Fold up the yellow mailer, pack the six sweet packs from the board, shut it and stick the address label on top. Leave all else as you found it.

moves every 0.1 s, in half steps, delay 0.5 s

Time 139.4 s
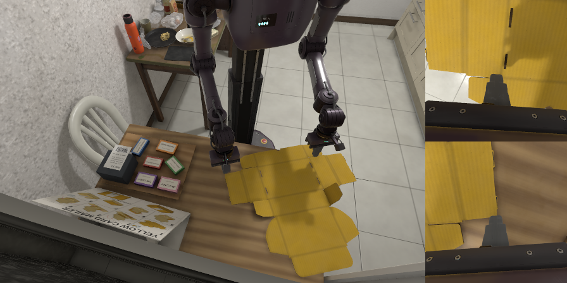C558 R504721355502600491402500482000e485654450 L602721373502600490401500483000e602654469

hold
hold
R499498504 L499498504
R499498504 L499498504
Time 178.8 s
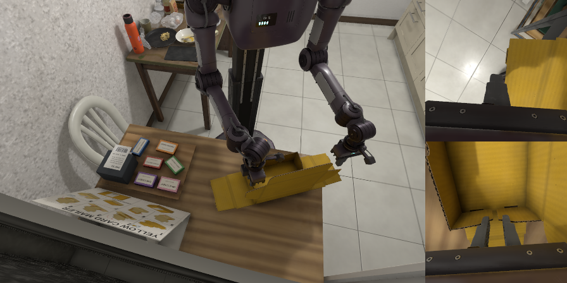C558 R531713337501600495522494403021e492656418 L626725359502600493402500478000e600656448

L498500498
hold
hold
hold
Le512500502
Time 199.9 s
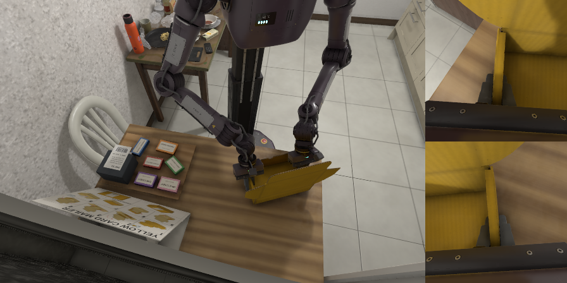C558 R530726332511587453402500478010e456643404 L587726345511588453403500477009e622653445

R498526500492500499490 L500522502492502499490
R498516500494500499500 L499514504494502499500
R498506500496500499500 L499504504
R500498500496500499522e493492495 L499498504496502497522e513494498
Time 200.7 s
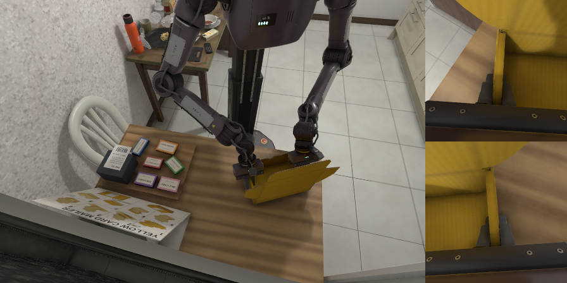C558 R530726332511588453403500477009e455644405 L587726345511587452403500477010e623653446

R500502502
hold
hold
R500498502500500500500 L500496502
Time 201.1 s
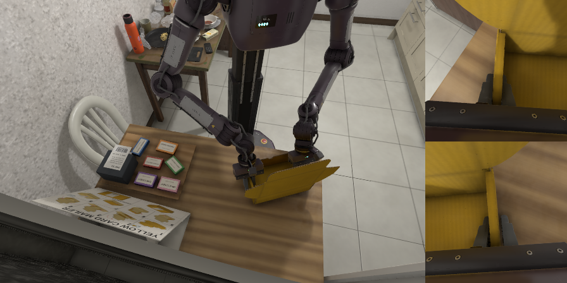C558 R530725332511587452403500478023e454643404 L587726345512587452403500477009e624653446

R499472506504500501500 L499470504504500501500
R500442510510500502500 L499442508512500502500
R498422512514500502500 L500422512513500504500
R489416514514500502500 L503416515511502504500
R469426527513500504500 L514418513508508499500
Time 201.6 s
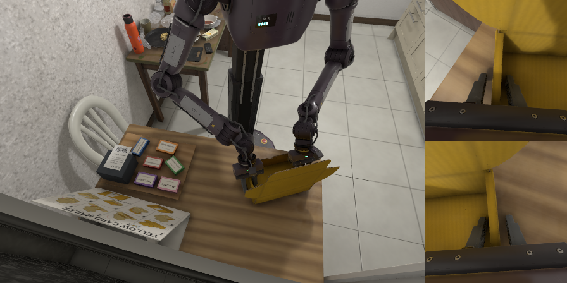C558 R530725332511587452403500478032e454642404 L586725345512587452403501478032e624652446

R446440541511500504540e510520548 L521426508503518496512
R421458555510500502540e487506561 L524444504491536492500
R403474564509500504540e466492565 L526458503482552487500
R398480571508500503540 L530458501478560484500
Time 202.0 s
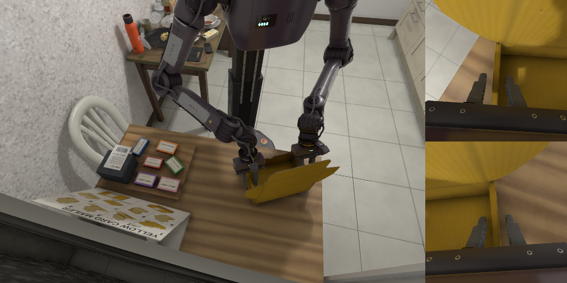C558 R529712334510591459402501478032e454643407 L586712347509590458402500478032e624653449

R400480572508500501540 L533452500478562486500
R398482571510500502540 L535450500476560486500e505494531
R398484571509500504540 L536452500476560486500e526490515
R398482571508500503527 L536452500478562486500e541484499
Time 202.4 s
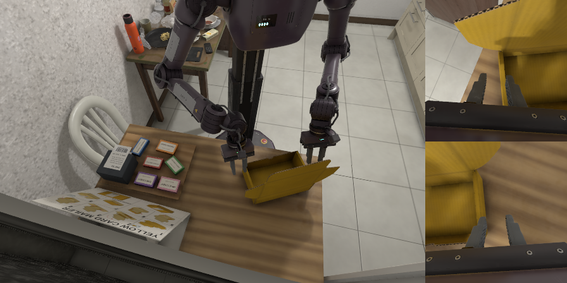C558 R513700345508594467403500478032e451645422 L592697348503588453400506504032e624652458

R400480572508500501500 L534454502480562486500
R402480572508500501500e474432591 L531454499479560490500
R402480570508500503500e497446595 L525456494482558497500
R400480572508500503500e514452594 L521448483493550519500
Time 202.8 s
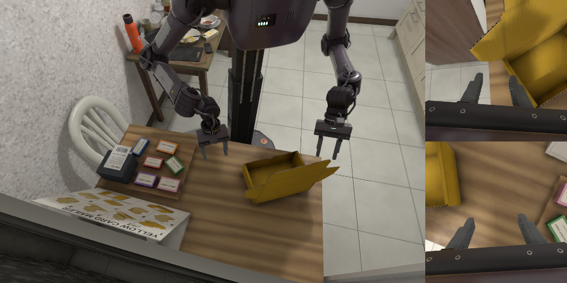C558 R493696358507596472403501478080e440638433 L598687348490580441411520542044e625651465

R400482570508500503500 L517438473507542542500e576454404
R398482569508500503500 L514436468515540551500e584434391
R403482566508502501500 L514440468517538552500e566426390
R418484559506502501500e528478548 L509450473512532545500e540436401
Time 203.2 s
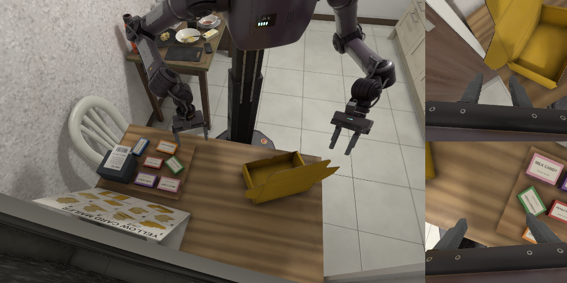C558 R468691376506597478403501477099e430619457 L606676347465571439445537575044e639645461

R432488549504500503500e529496534 L506458479510526536500e521446414
R439490544504500503500e524506523 L501464484509524532500e517442418
R455492535504500501500e514506513 L502472486506516523500e515444436
R479496517 L505486493
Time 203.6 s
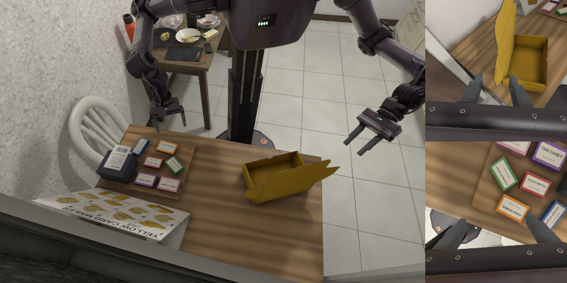C558 R449687389504598483403500477099e434611471 L608664341431558458460517590044e651637445

L502496500500502502500
hold
R502500502
hold
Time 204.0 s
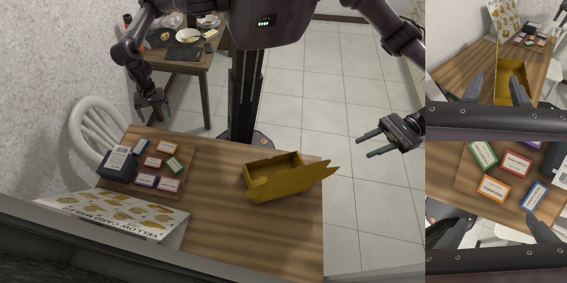C558 R434685399504599486403501478099e441609481 L610655336410538478477501597044e659621423

hold
L499498506
R499500504
hold
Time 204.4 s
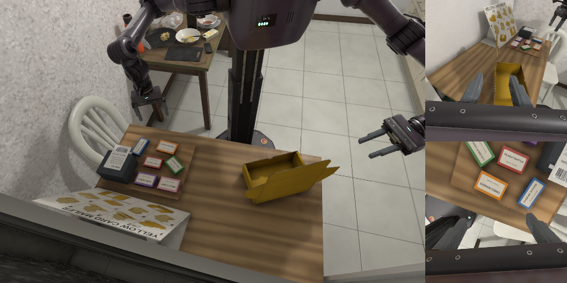C558 R433684400504599487403500478099e441609481 L610654336409537479478501597044e659620422

hold
hold
R506514491497478504472
R511528482495456505500
R512532478495448505500
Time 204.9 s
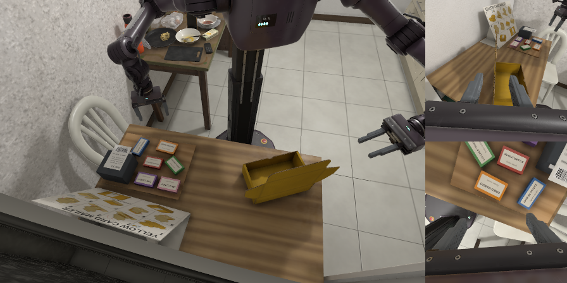C558 R433685400503599487403500478099e441609481 L610654336410537479478501597044e659620423

R510530477495446505500
R510532477493446505500e493516482
R510532477493448505500e505532483
R512530478493448505500e502528480
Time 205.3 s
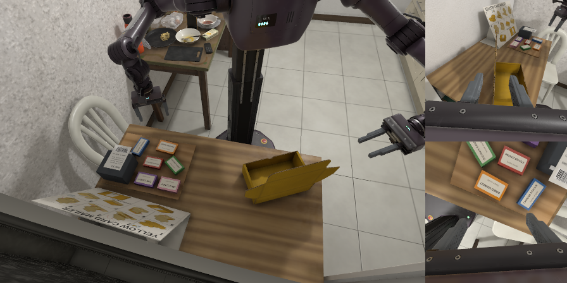C558 R433686399503599486404499471099e441609481 L610654336410537479478501597044e659620423

R512530478493448505500e494518479
R512532480495448507500e500526478
R510530479495452505500e502528478
R506518487495470503500
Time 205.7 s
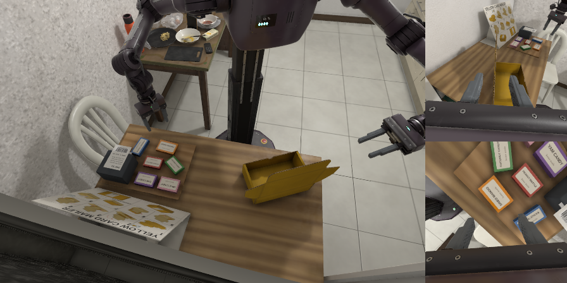C558 R436693393506599484424494435071e439612477 L610654336410537479478501597044e659620423

hold
R501498504500498500500
hold
R500498502
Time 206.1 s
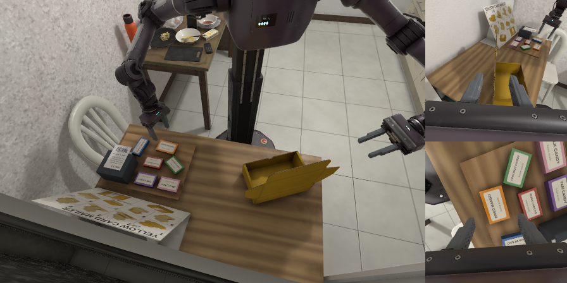C558 R438700388508598483455488411071e439617473 L610654336410537479478501597044e659620423

hold
hold
R500528500508500499500
R500556500514500499500
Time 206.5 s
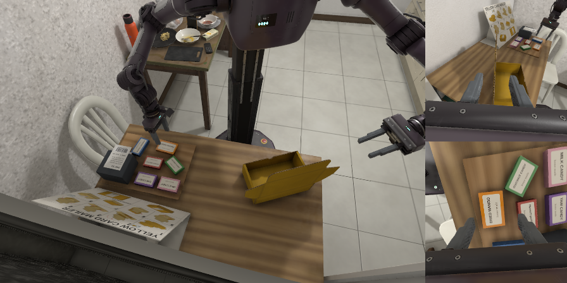C558 R439703386510598483468486406071e439619471 L610654336410537479478501597044e659620423

R500564500519500497500
R500560500517500497500
R500552500510500500500
R499544504
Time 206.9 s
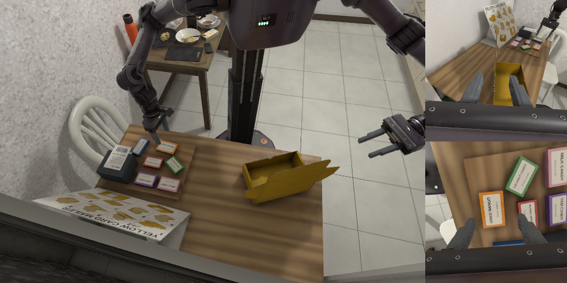C558 R439703386510598483468487406071e439619471 L610654336410537479478501597044e659619423

R501534504
R501526504
R500514500
hold
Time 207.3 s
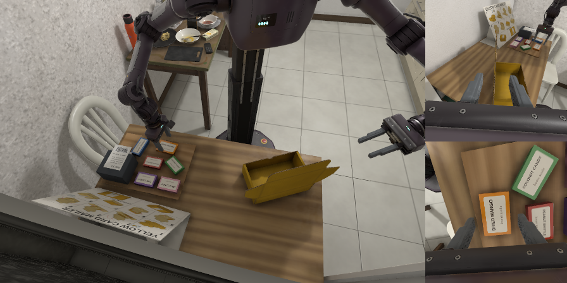C558 R439716386512599495468499405071e435623460 L610654336410537479478501597044e659619423

R500500502
R500498502500500500473
hold
hold
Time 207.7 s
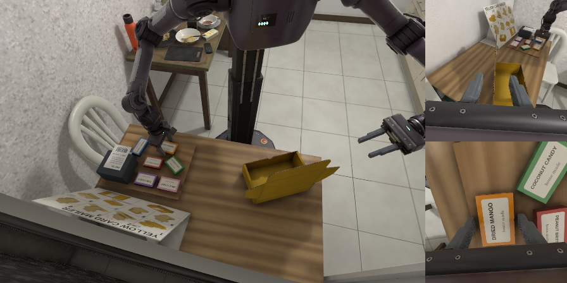C558 R439724386511599497468501405071e436626457 L610654336410537479478501597044e659620423

hold
hold
R500500502
R500498502
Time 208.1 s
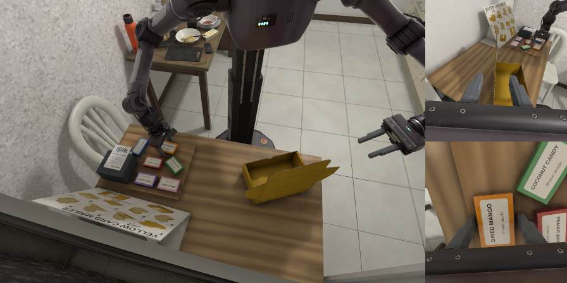C558 R439725386511599497468501405071e436626457 L610654336410537479478501597044e659620423

R500486502
R502470502
R502464502
R500466502
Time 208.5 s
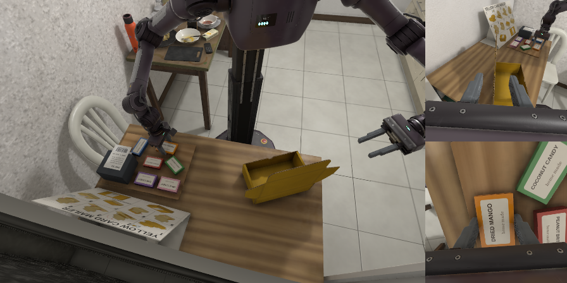C558 R439725386511599497468501405057e436626457 L610654336410537479478501597044e659620423

R500480502
hold
hold
hold
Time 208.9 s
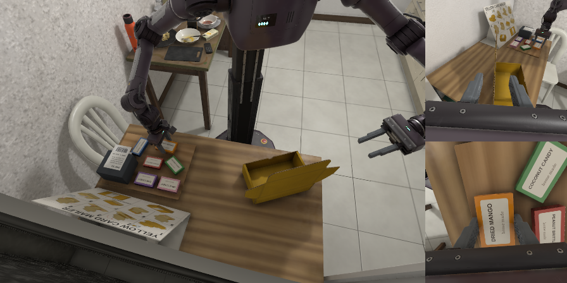C558 R439720386511599497468500405057e435624458 L610654336410537479478501597044e659620423

R502454500490500500500e507490530
R507414497481502503500
R529422485482512501500
R553452465486522498500
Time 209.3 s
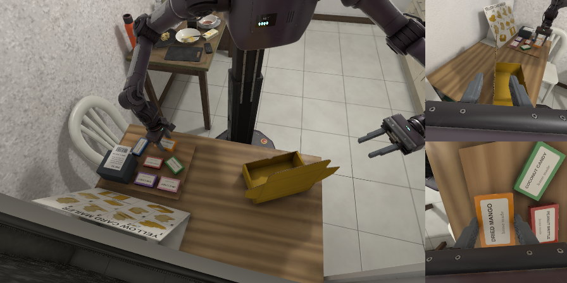C558 R439717386511599497468501405057e434624458 L610654336410537479478501597044e659620423

R575478444491532496500
R590492431495538495500
R592496427495540493500
R594494427495538493500e498538429
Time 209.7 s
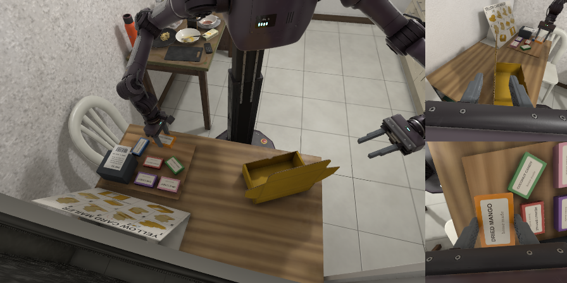C558 R440706385510599488467492406057e436621465 L610654336410537479478501597044e659620423

R595494432495538493500e502538419
R591494433495540493500e526552419
R593496433495540493500e551562420
R593496431497540493500e567562420
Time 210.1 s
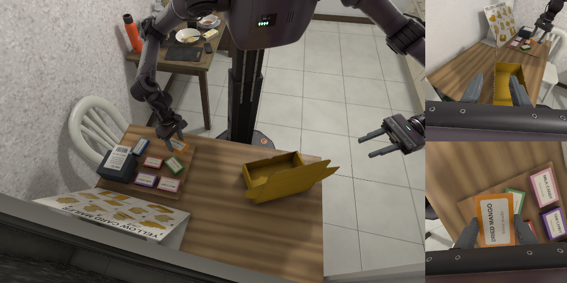C558 R458702372508597479444488418057e439627461 L610654336410537479478501597044e659620423

R593496431495542493500e582558427
R593494433495542493500e594552441
R593496443497538493500
R595496456497534493500
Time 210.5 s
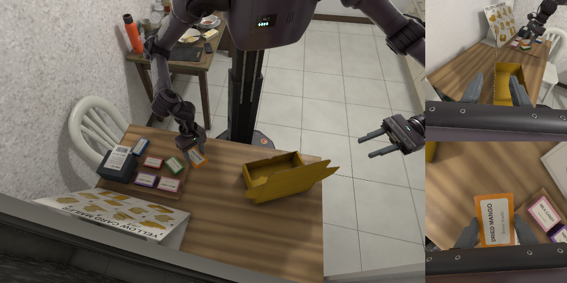C558 R481701354506596473419489442057e445641441 L610654336410537479478501597044e659620423

R602498473499520496500
R610498487502506498500
R615500502504500499500
R616502512504498499500
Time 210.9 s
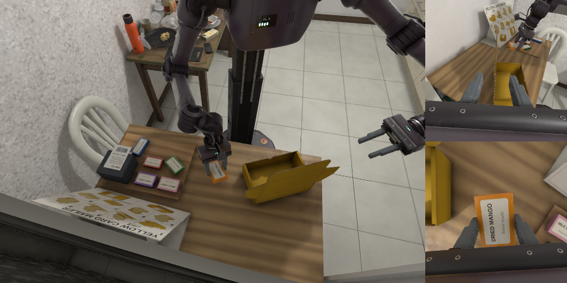C558 R499701341502595470406492467057e459650430 L610654336410537479478501597044e659620423

R613508516504498499500
R607518517507500497500
R594540519507500497500
R582558521507500497500
